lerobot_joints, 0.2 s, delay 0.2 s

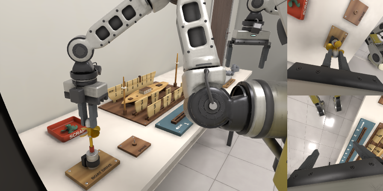R joints 126 8 -95 77 125 -98 70, 403 17 1094, 0 0 -100, 0 100 0, 110. L joints 154 9 95 120 31 54 -123, 127 524 972, 0 0 -100, -32 -95 0, 21. Torso joints 322. Base. Camera -372 328 1265, 92 7 -38, 9 -100 1
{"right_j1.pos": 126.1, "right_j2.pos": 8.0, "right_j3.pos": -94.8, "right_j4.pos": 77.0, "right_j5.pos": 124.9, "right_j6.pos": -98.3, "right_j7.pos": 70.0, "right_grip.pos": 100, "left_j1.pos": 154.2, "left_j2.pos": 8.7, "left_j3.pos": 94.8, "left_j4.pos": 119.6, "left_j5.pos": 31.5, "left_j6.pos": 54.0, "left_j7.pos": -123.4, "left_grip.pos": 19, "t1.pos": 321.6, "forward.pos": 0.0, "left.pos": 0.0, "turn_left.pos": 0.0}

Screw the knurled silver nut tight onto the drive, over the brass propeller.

{"right_j1.pos": 126.1, "right_j2.pos": 8.1, "right_j3.pos": -94.8, "right_j4.pos": 77.1, "right_j5.pos": 124.9, "right_j6.pos": -98.3, "right_j7.pos": 70.1, "right_grip.pos": 100, "left_j1.pos": 154.0, "left_j2.pos": 8.5, "left_j3.pos": 94.9, "left_j4.pos": 119.6, "left_j5.pos": 31.7, "left_j6.pos": 54.2, "left_j7.pos": -123.0, "left_grip.pos": 31, "t1.pos": 321.7, "forward.pos": -0.1, "left.pos": 0.0, "turn_left.pos": 0.0}
